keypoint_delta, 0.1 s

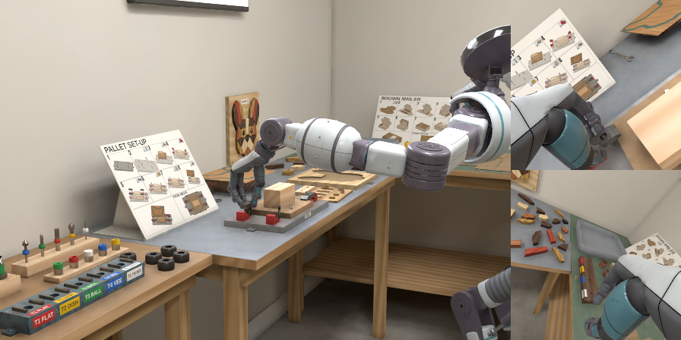R 874 332 2935, 0 100 -1, -57 1 82, 14, tips 22 34 153, 23 82 155, 8 55 93. L -27 482 2092, -1 100 -3, 86 -1 -51, 19, tips 21 -37 153, 34 -78 155, 9 -75 154. Base. Camera 555, 0 18 98, 100 1 0

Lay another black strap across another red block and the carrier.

R500500500502500497497500504t500500500i500500500m500500499 L500504500487500508513500492t503482495i498509498m499508497 B500500500
